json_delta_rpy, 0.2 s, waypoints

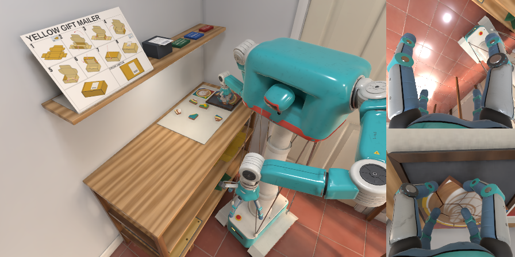R -174 -562 869, -18 -5 -98, -49 -86 14, 58, tips 0 -35 123, 35 0 123, 0 36 124, -35 0 123. L 462 139 1042, 0 0 -100, 0 -100 0, 126, tips 0 73 123, 73 0 123, 0 -73 123, -73 0 123. Base. Camera 851 364 1797, -45 -60 -66, -77 63 -5

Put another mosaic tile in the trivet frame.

{"right": {"position": {"x": 5.5, "y": 1.9, "z": 9.0}, "rotation": {"roll": 0.1, "pitch": -0.1, "yaw": 0.7}, "thumb": {"thumb_x": 0.0, "thumb_y": 0.5, "thumb_z": 0.0}, "index": {"index_x": 0.1, "index_y": 0.0, "index_z": -0.1}, "middle": {"middle_x": 0.0, "middle_y": 1.0, "middle_z": 0.0}, "ring": {"ring_x": -0.5, "ring_y": 0.0, "ring_z": 0.0}}, "left": {"position": {"x": 0.2, "y": 0.0, "z": -0.1}}}
